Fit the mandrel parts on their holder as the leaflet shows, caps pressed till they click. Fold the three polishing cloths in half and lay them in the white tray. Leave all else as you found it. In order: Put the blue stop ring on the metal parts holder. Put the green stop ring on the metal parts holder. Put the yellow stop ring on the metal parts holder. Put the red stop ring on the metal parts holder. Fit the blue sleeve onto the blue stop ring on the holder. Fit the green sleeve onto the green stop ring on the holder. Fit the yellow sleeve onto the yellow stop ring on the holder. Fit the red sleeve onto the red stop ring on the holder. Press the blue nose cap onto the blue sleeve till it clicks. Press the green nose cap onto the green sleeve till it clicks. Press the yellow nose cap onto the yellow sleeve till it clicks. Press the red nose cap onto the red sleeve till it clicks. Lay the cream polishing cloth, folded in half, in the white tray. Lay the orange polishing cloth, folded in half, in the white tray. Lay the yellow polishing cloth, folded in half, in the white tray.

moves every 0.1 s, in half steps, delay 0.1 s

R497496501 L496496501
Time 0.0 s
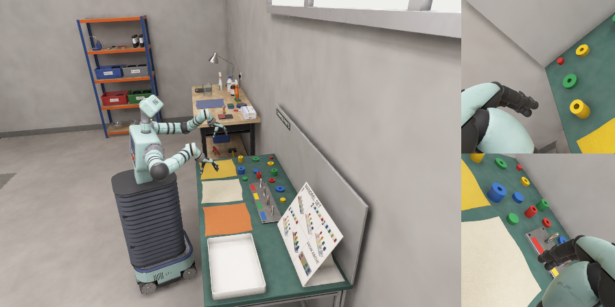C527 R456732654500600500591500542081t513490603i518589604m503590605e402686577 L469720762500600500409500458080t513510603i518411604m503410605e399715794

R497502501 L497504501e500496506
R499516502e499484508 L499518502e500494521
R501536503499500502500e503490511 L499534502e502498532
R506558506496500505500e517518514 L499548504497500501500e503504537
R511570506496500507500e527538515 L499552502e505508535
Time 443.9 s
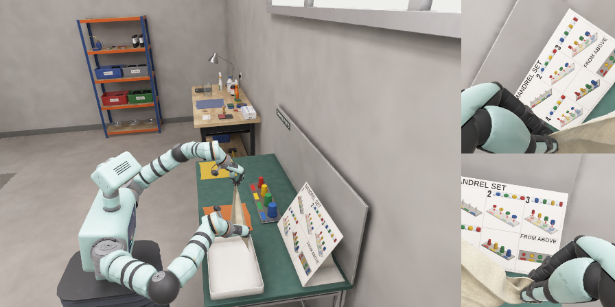C527 R505713491506580560599501489000t514536606i519544606m504541606e446682400 L501675528497598518401500487000t513469606i516458605m504462606e434658571

R497504516515482499500 L498482493504502499500
R496502518515482501500 L500480494504500501500
R498502518515482501500 L500482494504500501500
R499504516515484501500 L500484494504500499500
R498502514513488500500 L499486496
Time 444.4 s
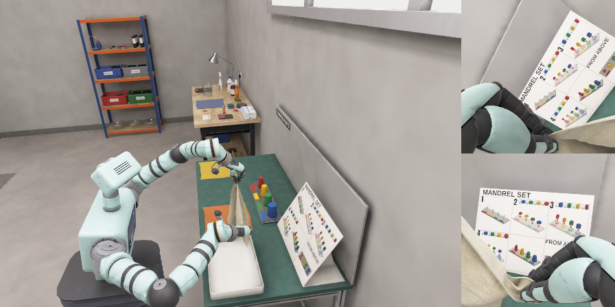C527 R505715495496571570600501505000t514536606i519544606m504541606e446688399 L502671525497597522401500487000t514469606i516458605m504462606e434656565

R497500510508490501500 L497488497503500499500
R497498510506494500500 L496490499
hold
L497496503500500500500
R497498501500498500500
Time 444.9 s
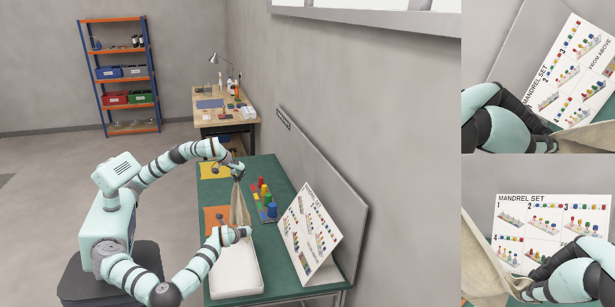C527 R505715497490566575599500513000t514536606i519544606m504541606e447691399 L502668524497597524401500487000t514469606i516458605m504462606e433655562

hold
hold
hold
hold
R495496503 L494496504
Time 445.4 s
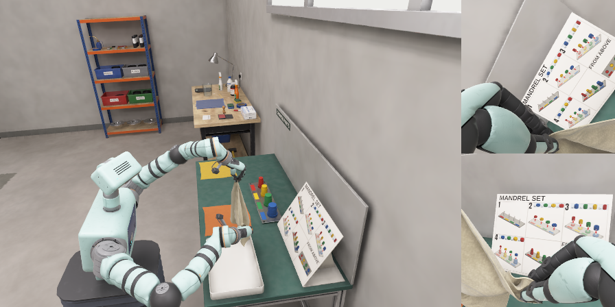C527 R505715497489565575599501514000t514536606i519544606m504541606e447691399 L502668524497597524401500487000t514469606i516458605m504462606e433655561

R496496505 L494496506
hold
R497498503
hold
hold
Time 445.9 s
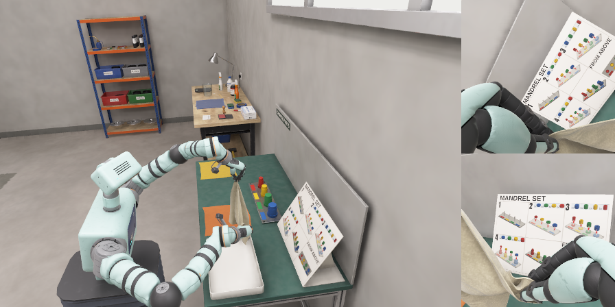C527 R505715498489565575599501514000t514536606i519544606m504541606e447691399 L502668525497597524401500487000t514469606i516458605m504462606e433655562

Rt500514496i498489496m500496498
Rt499503499i499498499m499504500
Rt499486500i500515501m499519501
Rt500479499i500522499m500523500
Rt500478498i499524498m500524499
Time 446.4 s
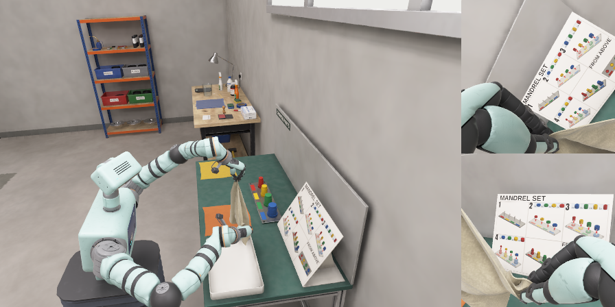C527 R505715498489565575599501514000t513534606i518545606m503546606e447691399 L502668525497597524401500487000t514469606i516458605m504462606e433655562

Rt500483498i499513497m500513498
Ri499507498m500506499
Rt500496500i500502500
hold
hold
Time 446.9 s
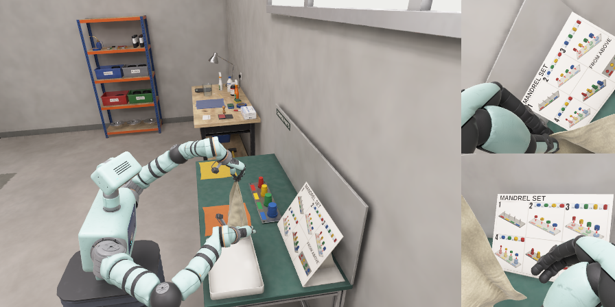C527 R505715498489565575599501514044t513511604i517567605m503568605e447691399 L502668525497597524401500487000t514469606i516458605m504462606e433655562

hold
hold
hold
hold
hold
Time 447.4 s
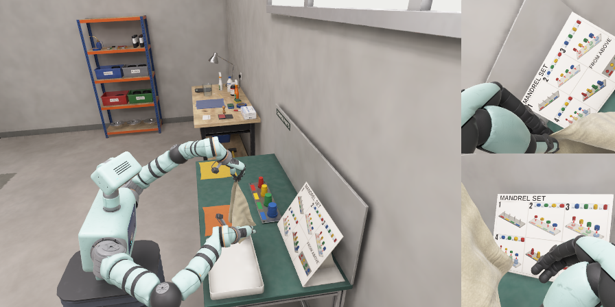C527 R505715498489565575599501514045t513511605i518568605m503568605e447691399 L502668525497597524401500487000t514469606i516458605m504463605e433655562

hold
hold
hold
hold
R496494499
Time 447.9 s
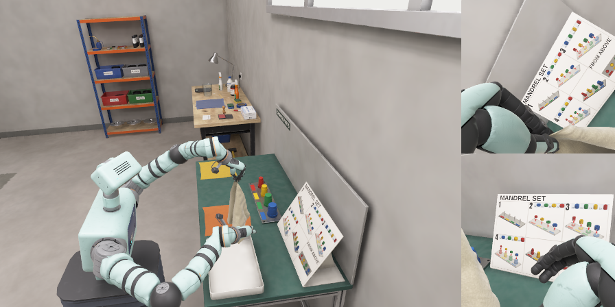C527 R505715498489565575599501514045t513511605i518568605m503568605e447691399 L502668525497597524401500487000t514469606i516459605m504463605e433655562

R497492497
R497490495
R498490493
R498490493
R499490496
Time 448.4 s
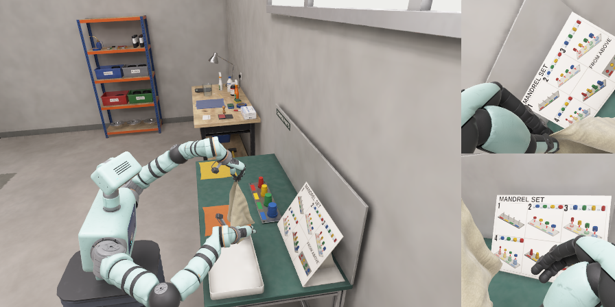C527 R505714496489565575599501514044t513511605i518568605m503568605e446690398 L502668525497597524401500487000t514469606i516459605m504463605e433655562

hold
hold
hold
hold
hold
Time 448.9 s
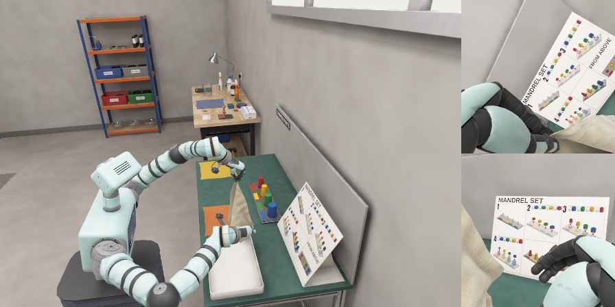C527 R506713495489565575599501514044t513511605i518568605m503568605e446690398 L502668525497597524401500487000t514469606i516459605m504463605e433655562

hold
hold
hold
hold
hold
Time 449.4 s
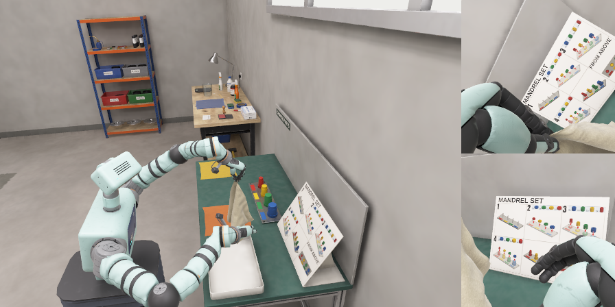C527 R506713495489565575599501514044t513511605i518568605m503568605e446690398 L502668525497597524401500487000t514469606i516459605m504463605e433655562

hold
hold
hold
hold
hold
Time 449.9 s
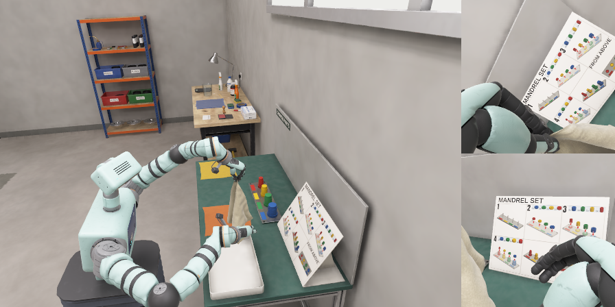C527 R506713495489565575599501514044t513511605i518568605m503568605e446690398 L502668525497597524401500487000t515469606i516459605m504463605e433655562

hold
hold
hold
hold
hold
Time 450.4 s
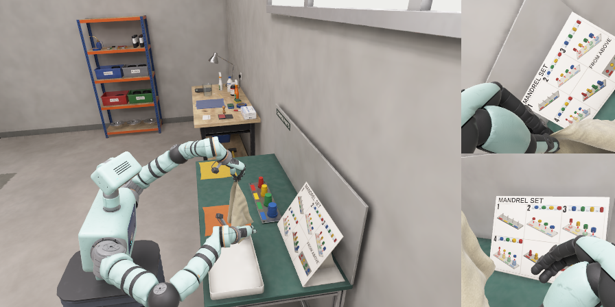C527 R506713495489565575599501514044t513511605i518568605m503568605e446690398 L502668525497597524401500487000t515469606i516459605m504463605e433655562

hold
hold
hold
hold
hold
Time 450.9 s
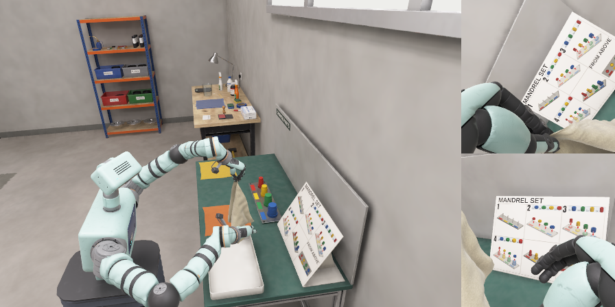C527 R506713495489565575599501514044t513511605i518568605m503568605e446690398 L502668525497597524401500487000t515469606i516459605m504463605e433655562

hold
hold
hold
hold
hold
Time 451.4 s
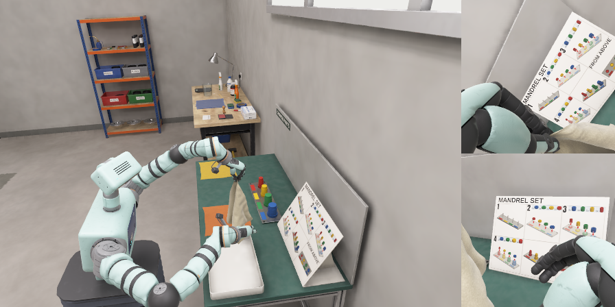C527 R506713495489565575599501514044t513511605i518568605m503568605e446690398 L502668525497597524401500487000t515469606i516459605m504463605e433655562

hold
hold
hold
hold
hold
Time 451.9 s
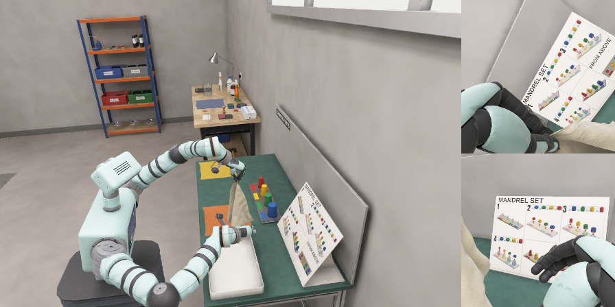C527 R506713495489565575599501514044t513511605i518568605m503568605e446690398 L502668525497597524401500487000t515469606i516459605m504463605e433655562

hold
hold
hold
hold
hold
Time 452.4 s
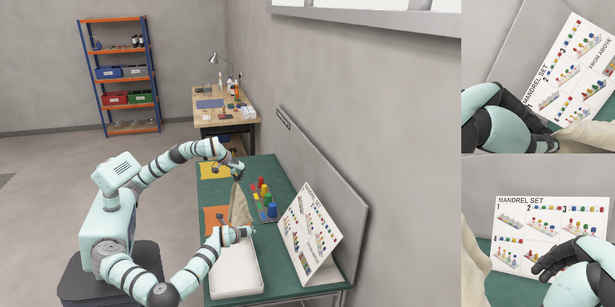C527 R506713495489565575599501514044t513511605i518568605m503568605e446690398 L502668525497597524401500487000t515469606i516459605m504463605e433655562

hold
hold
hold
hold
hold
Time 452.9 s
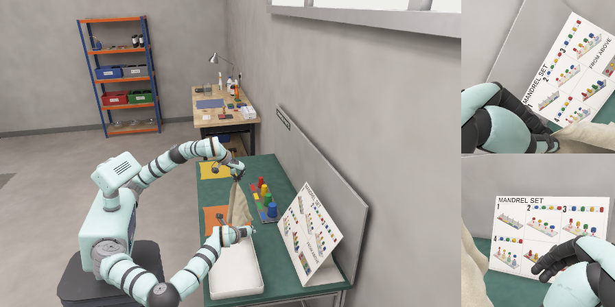C527 R506713495489565575599501514044t513511605i518568605m503568605e446690398 L502668525497597524401500487000t515469606i516459605m504463605e433655562

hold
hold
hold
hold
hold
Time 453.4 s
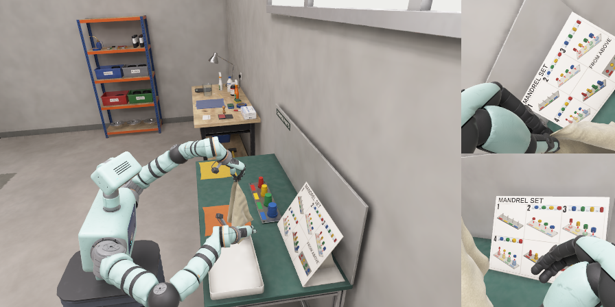C527 R506713495489565575599501514044t513511605i518568605m503568605e446690398 L502668525497597524401500487000t515469606i516459605m504463605e433655562

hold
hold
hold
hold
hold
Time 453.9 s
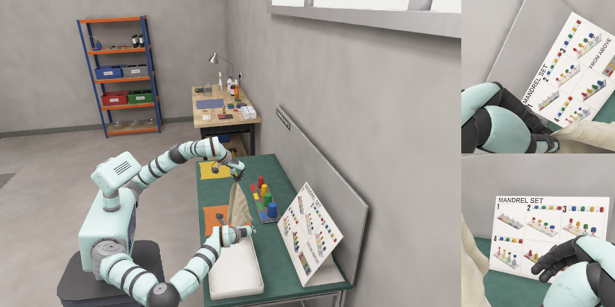C527 R506713495489565575599501514044t513511605i518568605m503568605e446690398 L502668525497597524401500487000t515469606i516459605m504463605e433655562

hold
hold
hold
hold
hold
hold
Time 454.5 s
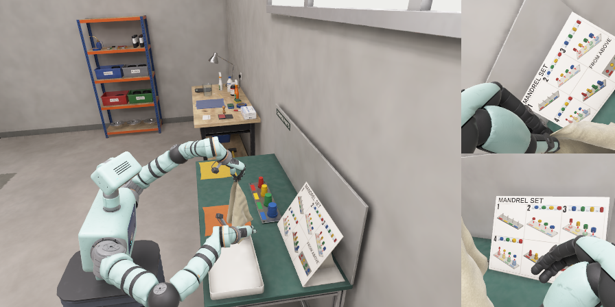C527 R506713495489565575599501514044t513511605i518568605m503568605e446690398 L502668525497597524401500487000t515469606i516459605m504463605e433655562

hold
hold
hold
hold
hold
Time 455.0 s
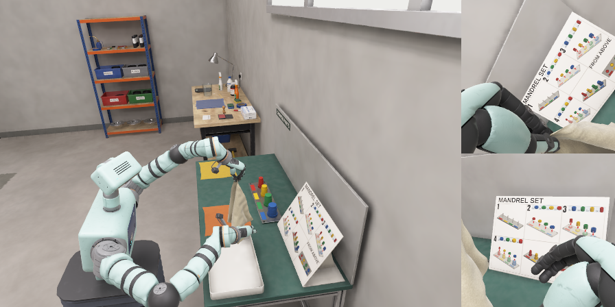C527 R506713495489565575599501514044t513511605i518568605m503568605e446690398 L502668525497597524401500487000t515469606i516459605m504464605e433655562

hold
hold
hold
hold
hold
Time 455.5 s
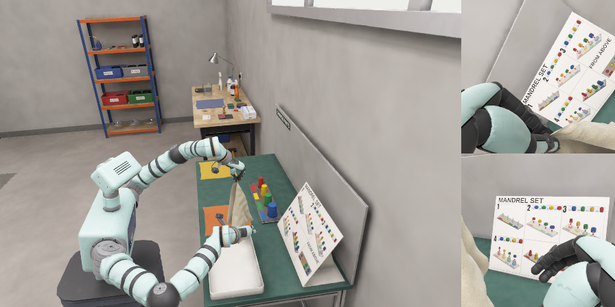C527 R506713495489565575599501514044t513511605i518568605m503568605e446690398 L502668525497597524401500487000t515469606i516459605m504464605e433655562

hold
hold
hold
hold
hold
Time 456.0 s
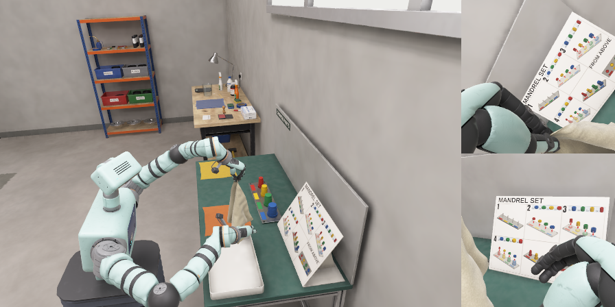C527 R506713495489565575599501514044t513511605i518568605m503568605e446690398 L502668525497597524401500487000t515469606i516459605m504464605e433655562

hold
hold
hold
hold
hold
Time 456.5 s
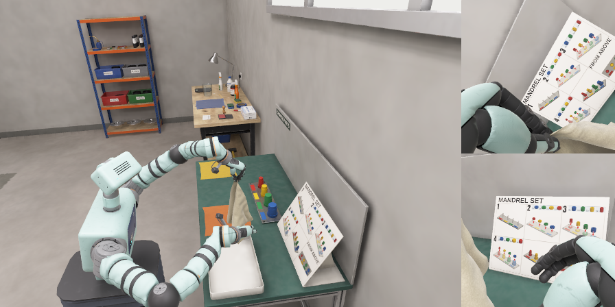C527 R506713495489565575599501514044t513511605i518568605m503568605e446690398 L502668525497597524401500487000t515469606i516459605m504464605e433655562

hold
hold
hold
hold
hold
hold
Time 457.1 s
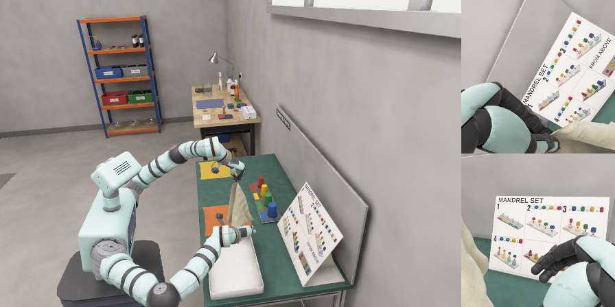C527 R506713495489565575599501514044t513511605i518568605m503568605e446690398 L502668525497597524401500487000t515469606i516459605m504464605e433655562

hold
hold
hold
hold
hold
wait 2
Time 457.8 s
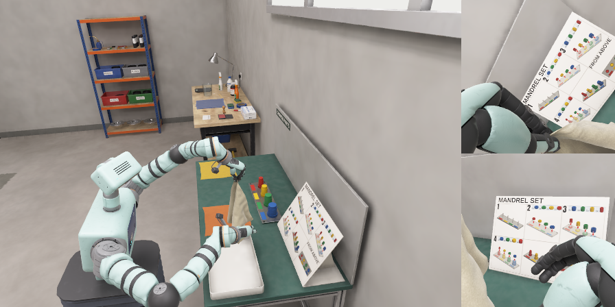C527 R506713495489565575599501514044t513511605i518568605m503568605e446690398 L502668525497597524401500487000t515469606i516459605m504464605e433655562

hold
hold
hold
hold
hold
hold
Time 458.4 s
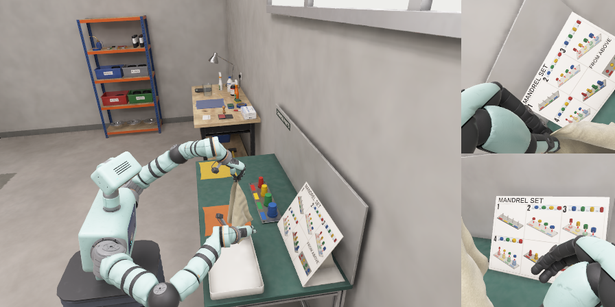C527 R506713495489565575599501514044t513511605i518568605m503568605e446690398 L502668525497597524401500487000t515469606i516459605m504464605e433655562

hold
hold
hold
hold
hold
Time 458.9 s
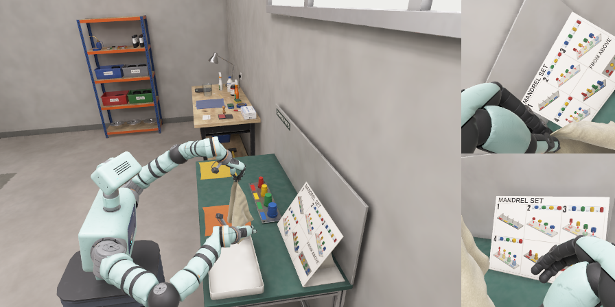C527 R506713495489565575599501514044t513511605i518568605m503568605e446690398 L502668525497597524401500487000t515469606i516459605m504464605e433655562

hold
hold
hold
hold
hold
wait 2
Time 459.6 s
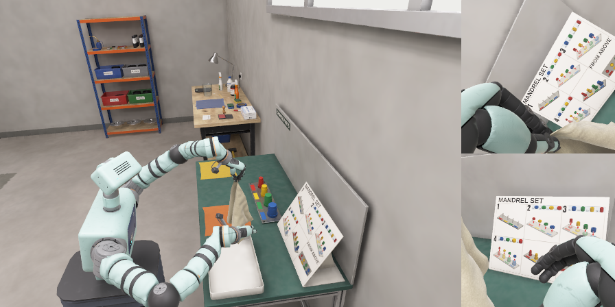C527 R506713495489565575599501514044t513511605i518568605m503568605e446690398 L502668525497597524401500487000t516469606i516459605m504464605e433655562

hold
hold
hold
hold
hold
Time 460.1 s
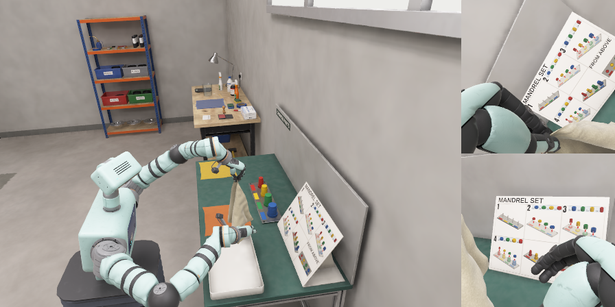C527 R506713495489565575599501514044t513511605i518568605m503568605e446690398 L502668525497597524401500487000t516469606i516459605m504464605e433655562

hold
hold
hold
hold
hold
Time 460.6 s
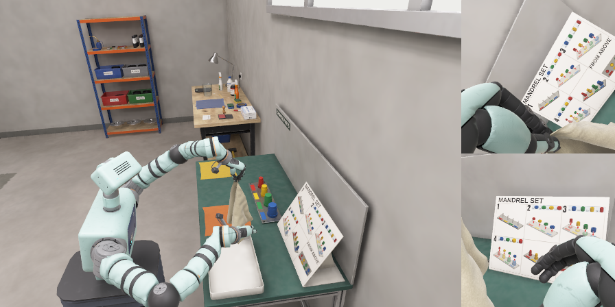C527 R506713495489565575599501514044t513511605i518568605m503568605e446690398 L502668525497597524401500487000t516469606i516459605m504464605e433655562

L495498503500504500500
R497498501502498501500 L495498503500506500500
R499498504502496501500 L497496503500510500500
R501498504504494501500 L497496503500514500500
R503498505506494502500 L495498503498516499500
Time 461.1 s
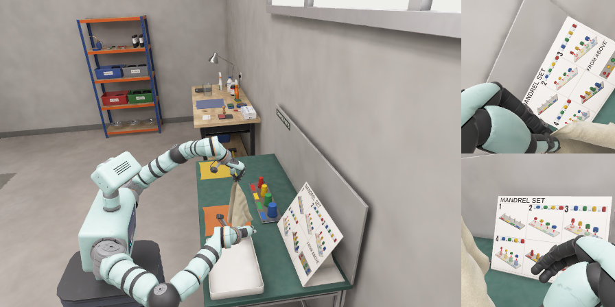C527 R506713496487564575599501516044t513511605i518568605m503568605e446691398 L502668525498597525400500493000t516469606i516459605m504464605e434655563

R503500503506494502500 L495498503498516499500
R501500504504492501500 L496496501500518500500
R501500504504492501500 L495498503500518500500
R503500505506492502500 L493498502500518500500
R503500505506492502500 L495496503500518500500
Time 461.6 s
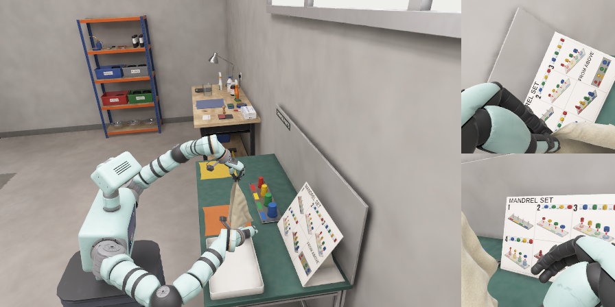C527 R507714496481560577597502523044t513511605i518568605m503568605e447694399 L502668525503597524400500509000t515469606i516459605m504464605e434657568

R501500503506492502500 L495496503499518502500
R503498503506492502500 L495498503499518502500
R503498505506492502500 L496498501498520499500
R501500504506494502500 L495498503498520499500
R501500504506494502500 L495496503500518500500
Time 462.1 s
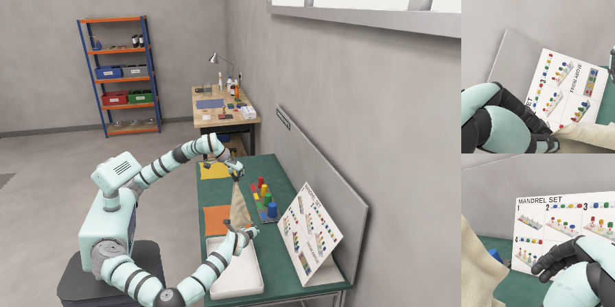C527 R508715497474556579595502530044t513511605i518568605m503568605e448699400 L501668525507597523404500527000t515469606i516459605m504464605e435659572

R503500505506492502500 L495496503500518500500
R503500505504492501500 L495498503500518500500
R501500504504492501500 L495498503500518500500
R501500504505492504500 L495496503500518500500
R503500505505492504500 L496498501500518500500
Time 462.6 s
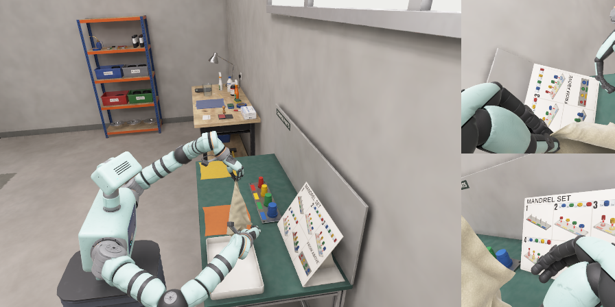C527 R509715498467551579593503537044t513511605i518568605m503568605e450704403 L501668525511597522410500544000t515469606i516459605m504464605e436662575

R503500505506494502500 L496498501500518500500
R503500505506494502500 L495498503498520499500
R503500505504492501500 L495496503498520499500
R501500504504492501500 L495496503500518500500
R501500504506492502500 L495498503500518500500
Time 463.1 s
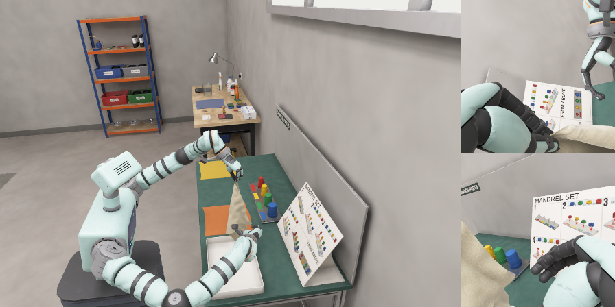C527 R510716499460547579590503544044t513511605i518568605m503568605e451708406 L501668525515597519420500559000t515469606i516459605m504464605e436665578

R501498504506492502500 L495498503500518500500
R503500505506494502500 L495496503500518500500
R503500505506494502500 L496498501500518500500
R501500504506492502500 L496498501500518500500
R501500503504492501500 L497498503500518500500
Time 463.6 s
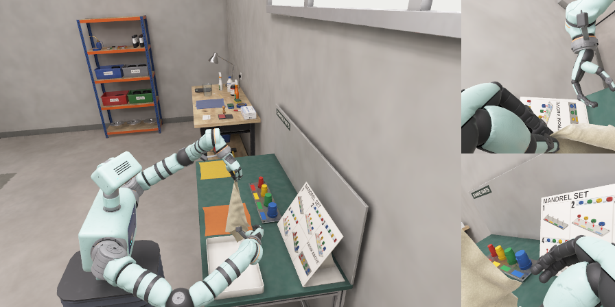C527 R512716500453542578586502551044t513511605i518568605m503568605e453712410 L501669525518597517431500572000t514469606i516459605m504464605e437667579

R503500505504492501500 L497496503500518500500
R503498505506492502500 L495496503500518500500
R501498504506494502500e508516528 L496498501500518500500
R501500504506494502500 L496498501500518500500
R501500504505492504500 L496498501500520500500
